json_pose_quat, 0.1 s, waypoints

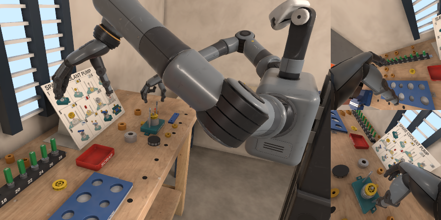R 604 -121 149, 0 0 -100, 79 61 0, 66, tips 17 5 123, 27 88 125, 6 88 125, -13 40 67. L 514 416 372, 0 0 -100, -79 -61 0, 96, tips 17 13 122, 29 -106 123, 6 -107 125, -18 -107 121. Base. Camera 73 859 588, 39 -83 -41, -89 -45 5
{"right": {"position": [0.604, -0.121, 0.149], "rotation": [0.000, -0.439, -0.898, -0.002], "gripper": 0.066, "thumb": [0.017, 0.005, 0.123], "index": [0.027, 0.088, 0.125], "middle": [0.006, 0.088, 0.125], "ring": [-0.013, 0.040, 0.067]}, "left": {"position": [0.514, 0.416, 0.372], "rotation": [0.002, 0.898, -0.439, 0.000], "gripper": 0.096, "thumb": [0.017, 0.013, 0.122], "index": [0.029, -0.106, 0.123], "middle": [0.006, -0.107, 0.125], "ring": [-0.018, -0.107, 0.121]}, "base": [0.000, 0.000, 0.000]}

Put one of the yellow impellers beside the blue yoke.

{"right": {"position": [0.596, -0.103, 0.097], "rotation": [0.003, -0.438, -0.899, -0.001], "gripper": 0.065, "index": [0.028, 0.088, 0.125]}, "left": {"position": [0.514, 0.416, 0.373], "rotation": [0.003, 0.898, -0.440, 0.001]}, "base": [0.000, 0.000, -0.001]}
